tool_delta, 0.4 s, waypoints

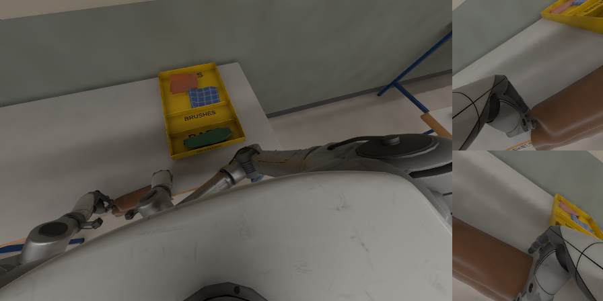R -253 641 140, -7 100 -1, -29 -1 96, 58, tips 10 0 134, 16 102 136, 6 48 80, -11 43 71. L -460 644 71, 7 100 3, 42 0 -91, 0, tips 17 -41 135, 18 -54 135, 7 -48 68, -11 -47 60. Base. Camera 1462, 0 90 44, 100 0 0

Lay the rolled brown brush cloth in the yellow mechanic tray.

R508500503501500500500t500500500i500500500m500500500r500500500 L500500501500500500501t507454474i510542472m500500500r500500500 B500500500
